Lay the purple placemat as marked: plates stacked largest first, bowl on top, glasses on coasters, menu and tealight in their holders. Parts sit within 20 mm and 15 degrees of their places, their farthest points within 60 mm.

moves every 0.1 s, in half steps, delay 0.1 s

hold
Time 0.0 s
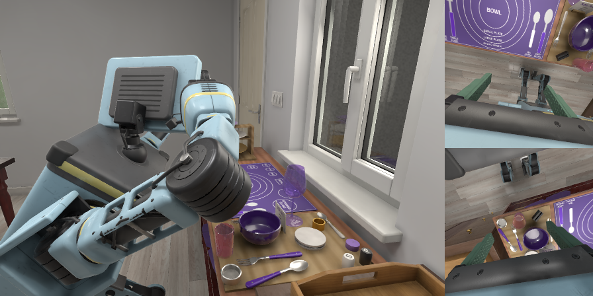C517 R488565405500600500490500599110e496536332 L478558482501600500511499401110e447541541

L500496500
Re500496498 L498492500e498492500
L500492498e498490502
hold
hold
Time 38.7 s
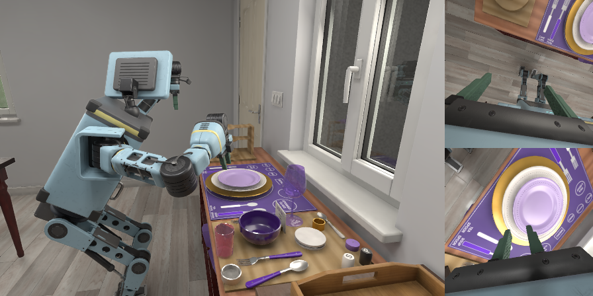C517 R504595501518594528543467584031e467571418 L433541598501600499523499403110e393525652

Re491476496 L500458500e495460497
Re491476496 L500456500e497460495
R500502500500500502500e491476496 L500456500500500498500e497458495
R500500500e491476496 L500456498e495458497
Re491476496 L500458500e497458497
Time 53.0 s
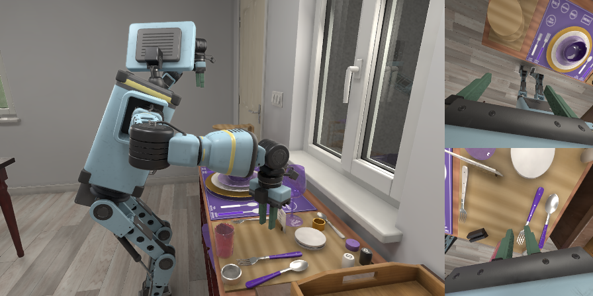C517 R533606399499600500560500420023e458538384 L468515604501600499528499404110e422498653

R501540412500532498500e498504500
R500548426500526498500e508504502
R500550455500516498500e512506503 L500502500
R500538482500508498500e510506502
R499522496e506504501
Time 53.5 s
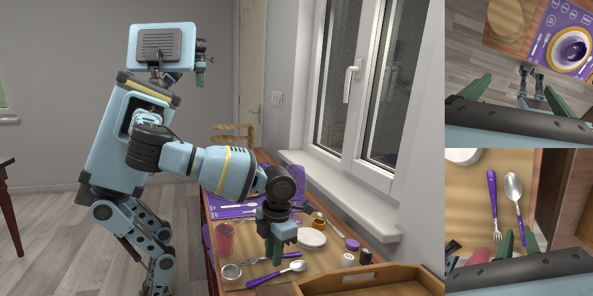C517 R533617381500600501539501408023e459540385 L468515604500600500528499404110e422498653

R500506500e504502501
Re502500500
hold
R500504500
R502518502
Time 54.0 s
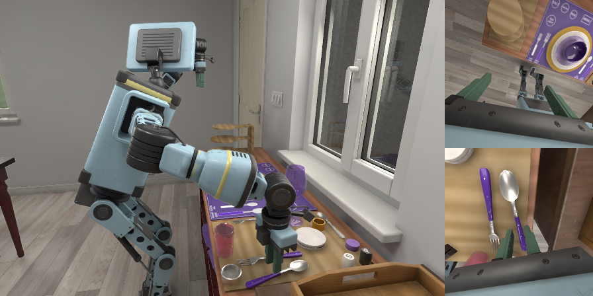C517 R533619380501600501539501408023e459540385 L468515604500600499528499404110e422498653

R503532503498500500500
R504536501
R502532500
R500520500
hold
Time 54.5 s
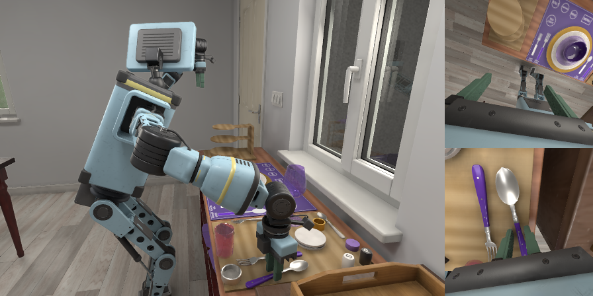C517 R534627381501600500539500408023e462542386 L468515604500600499528499404110e422498653

hold
R500500500500500500477
hold
hold
hold
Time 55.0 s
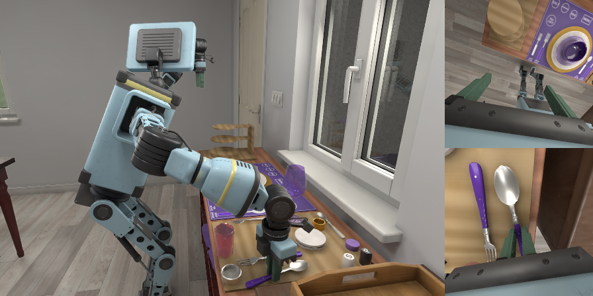C517 R534627381501600500539500408012e462542386 L468515604500600499528499404110e422498653

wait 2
R500482500
R500460500
R499436504
R499420514
R495414534500502500500
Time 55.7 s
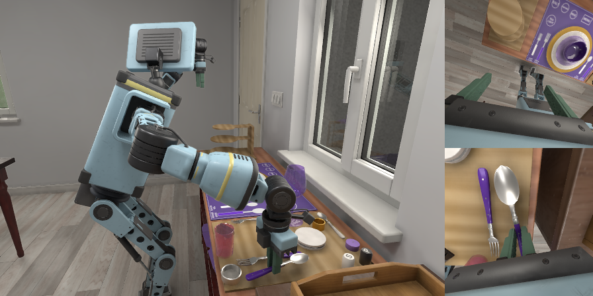C517 R534617381501600500539500408012e458539384 L468515604500600499528499404110e422498653

R488420553500506500500e475494492 Le500500500
R484438572500508502500
R480452588502508500500
R479466594502508500500
R478474598502508500500
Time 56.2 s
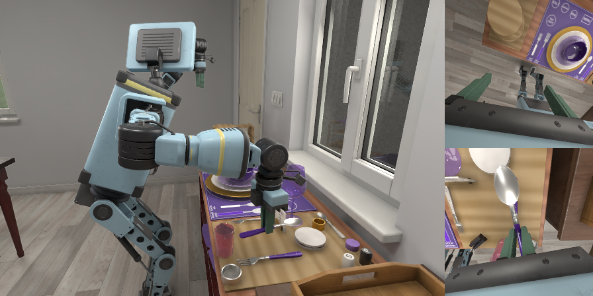C517 R529599399501600500533499406012e453537383 L468515604500600499528499404110e422498653

R480484600502508502500
R480492600502508502500
R478502600500508500500
R478508600500508500500
R478518600502508500500
